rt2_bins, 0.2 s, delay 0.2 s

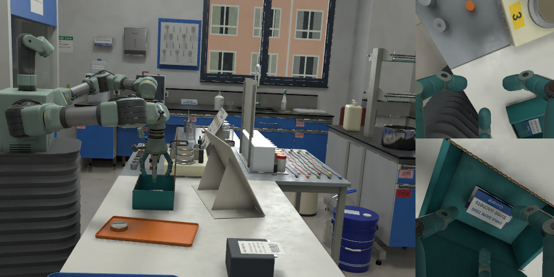R 496 -103 956, 0 0 -100, 20 98 0, 80, tips 0 -48 147, 42 24 147, -42 24 147. L 501 271 1038, 0 0 -100, 100 -8 0, 52, tips 0 34 135, 29 -17 135, -29 -17 135. Base. Camera 278 -1675 1389, 25 95 -17, 97 -25 5

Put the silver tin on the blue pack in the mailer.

0 110 96 125 128 128 116 108 128 128 128 128 128 128 127 129 128 128 128 128 128 128 128 162 128 128 128 128 128 128 128 128 128 128 128 128
